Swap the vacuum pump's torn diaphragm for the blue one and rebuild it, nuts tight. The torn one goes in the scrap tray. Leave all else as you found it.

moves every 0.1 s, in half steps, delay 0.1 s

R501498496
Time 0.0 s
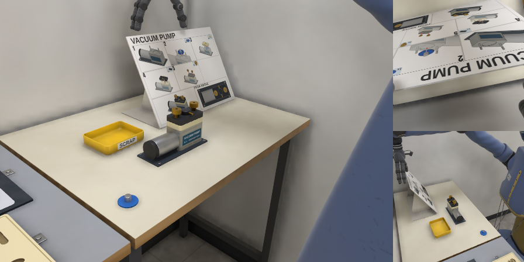C524 R470535546500600500418500443152t500408677i515590678m485590678e557462474

R501492496
R502478494e488492499
R501464493e493472502
R501456496e493464502
R501462496e490472503
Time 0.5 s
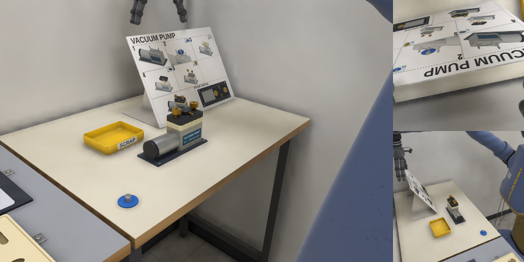C524 R470528546500600500418500443152t500408677i515590678m485590678e557455474

R501474496e490486503
R501490496
hold
hold
hold
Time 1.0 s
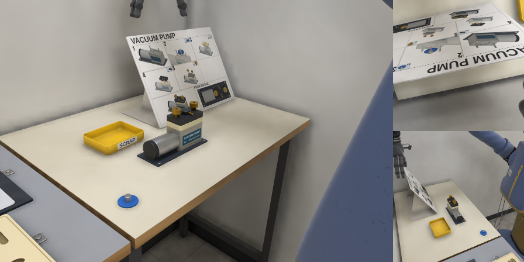C524 R469525546500600500418500443152t500408677i515590678m485590678e557452474

hold
B499501500
B495507500
B488516500
B480526500
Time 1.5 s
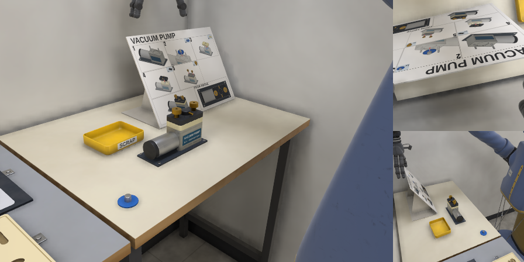C524 R468526543500600499418499443152t500408677i515590678m485590678e556452470

B474535500
B469542500
B465547500
B463549500
B462549500
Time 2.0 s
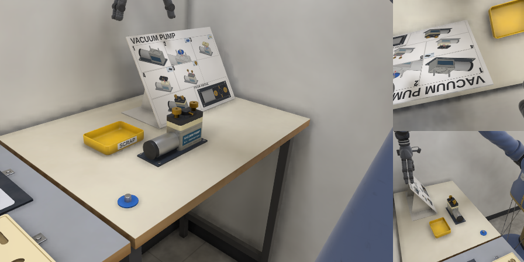C524 R459525514500600500418500443152t500408677i515590678m485590678e546452443

B464547500
B468543500
B473537500
B479529500
B486519500
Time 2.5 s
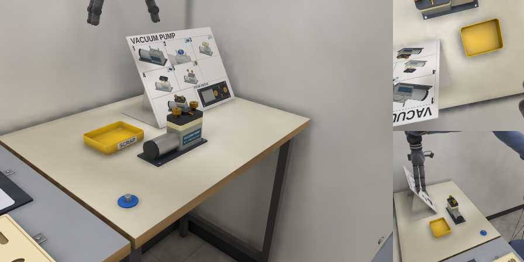C524 R450525489500600500418500443152t500408677i515590678m485590678e537452417

hold
hold
hold
hold
hold
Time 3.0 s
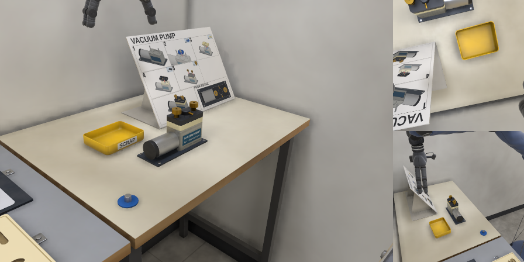C524 R450525487500600500418500443152t500408677i515590678m485590678e537452415

hold
hold
hold
R509510495503504502500t500503500i500497500m500497500
R515508491508508509500t500512500i500489500m500489500
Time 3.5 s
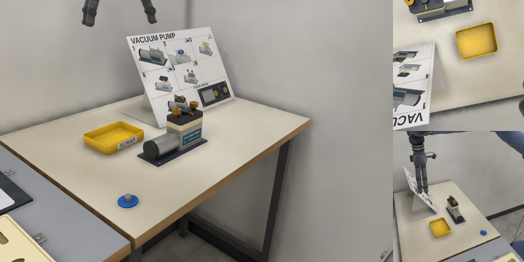C524 R450526487500600501417500444152t500409677i515589678m485589678e541451418

R518500494509508512500i500488500m500488500
R517496491510510513500t500510499i500489499m500489499e588482549
R516506487514512518500t500508499i500490499m500490499e608476550
R521512486515516522500t500507500i500489500m500489500e622484555
R528514487516518525500t500506500i500488500m500488500e624500559
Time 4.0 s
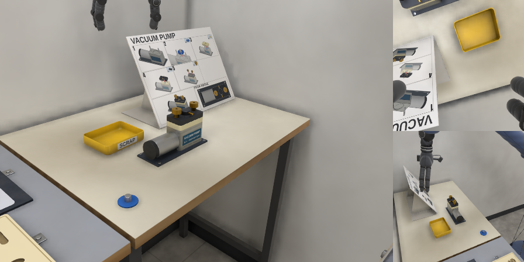C524 R455529485487598514411494454123t500426677i515571678m485571678e571444433

R530516488516518528500t500506500i500488500m500488500
R530516488516518528500t500507500i500488500m500488500
R530516485515518530500t500508500i500488500m500488500
R530518485515518530500t500509500i500488500m500488500
R530518488515518530500t500509500i500488500m500488500
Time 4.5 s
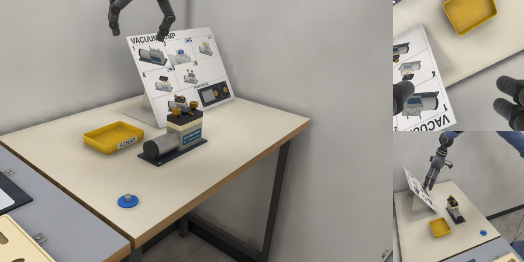C524 R463534483466588533408477468094t500436677i515553678m485553678e600447445

R528520487514516531500t500509500i500488500m500488500e579526529
R528520487514514531500t500509500i500488500m500488500
R530518488514514531500t500509500i500488500m500488500
R528518487511516531500t500511500i500488500m500488500
R530520488511516531500t500512500i500488500m500488500
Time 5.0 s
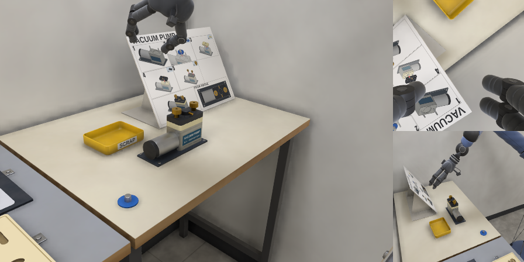C524 R470539481449570550414454478062t500450677i515535678m485535678e619454452

R531522486509514530500t500512500i500495500m500495500
R537526486499518527500t500512500i500495500m500495500e542532518
R542528485487520520500t500512500e534522512
R538524487478520505500t500503499
R532518492471518495500t500515495i500487496m500487496
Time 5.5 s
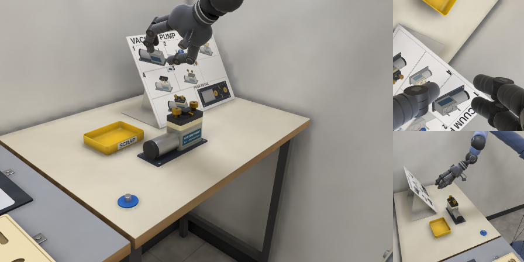C524 R481546478446563556423437496037t500467677i515527678m485527678e628460455

R525516491469516488500t500503500i500499500m500499500
R526516493467516487500t500515496i500490497m500490497
R525514491468516485500t500498502i500506502m500506502
R523512493470516486500e487496497
R523512493471516485500t500494503
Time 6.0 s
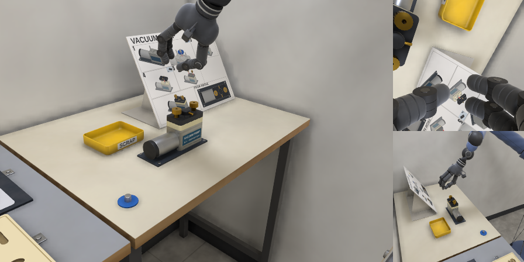C524 R488552477461582542418448526026t500475675i515523677m485523677e626459454

R525512491470518484500e477488494
R523514493470518484500e472486493
R523514493472518483500
R523514493474520482500
R523514493474520482500
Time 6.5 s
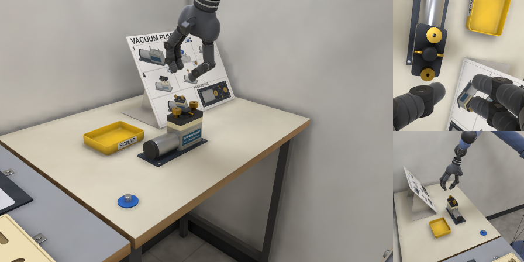C524 R496556475480595522419471552031t500472677i515526678m485526678e620456453

R523516493474520482500e463502499
R523516493475520480500e457482487
R521512493476518481500e456484488
R518510494480516484500e461500497
R511506496489510489500
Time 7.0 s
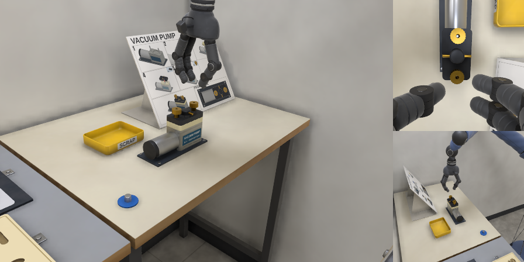C524 R502561473498600501428498569031t500472677i515526678m485526678e611454451

hold
hold
hold
hold
R498498496
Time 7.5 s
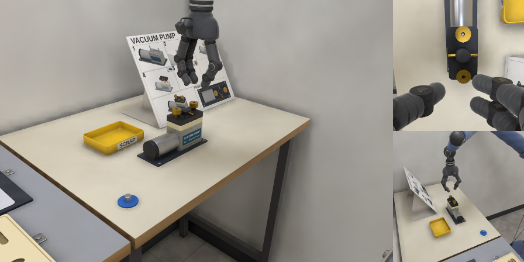C524 R503561473500600500429500570031t500472677i515526678m485526678e609454451

R499496494
hold
hold
hold
R496516499t500501500
R494536501i500499500m500499500
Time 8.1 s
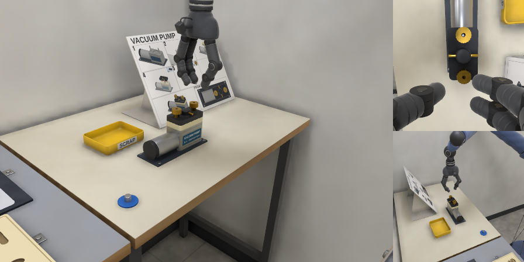C524 R503562473500600500428500570031t500472677i515526678m485526678e609455452

R496548502t500505498i500496499m500496499
R496548502t500503500i500497500m500497500
R496542499t500505499i500497499m500497499e496526515
R498532496t500501501i500498501m500498501e497518510
R498516496t500504500i500496500m500496500
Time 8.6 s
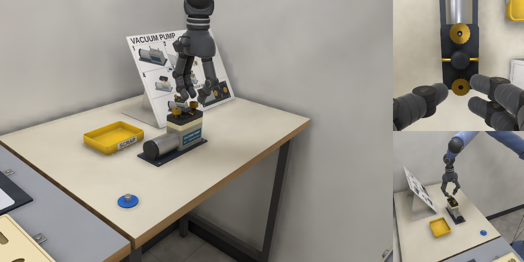C524 R502575474501600500429501570023t500477676i515523678m485523678e607461455

R500506497
Rt500504500i500495500m500495500
Rt500504500i500495500m500495500
Rt500499500i500499500m500501500
R500496497502494501500t500505498i500496498m500496498
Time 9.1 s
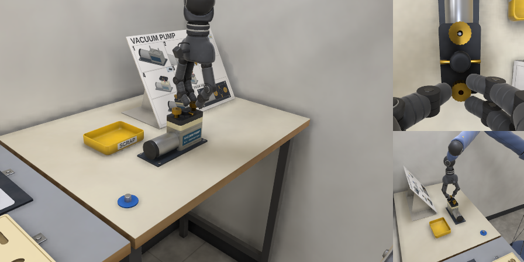C524 R502576474500600500428500570016t500480677i515518678m485519679e607462456

R500498497500458500500t500512495i500492496m500491496
R501498498500420500500t500516494i500489496m500488496e496484489
R500496500500406500500t500515494m500488496
R500496500500402500500t500515494e491476485
R499498502500402500500t500515493i500489496m500487495
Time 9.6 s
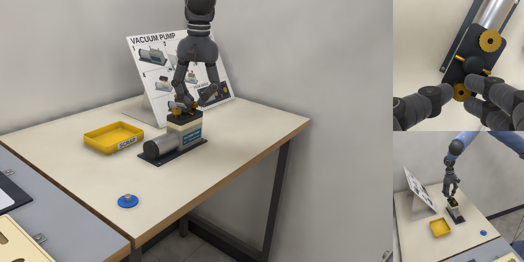C524 R502576474500600500400500508012t500482676i515516677m485518677e606457452

R497498500500402500500e488476483
R497498500500402500500
R497498500503402500500
R496498499502402501500e485474480
R497498498500402500500
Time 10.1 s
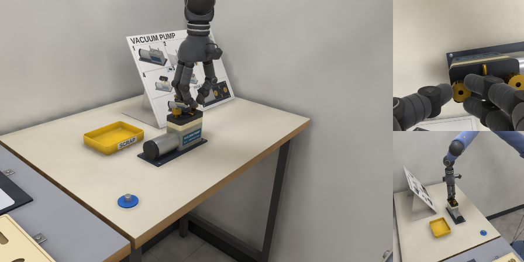C524 R502576475500600500435500424012t500482675i515516677m485517677e603449447

R497498498500402500500
R497498498502402501500e482476478
R495498496502402501500
R495498496500402500500e475474473
R497498495500400500500
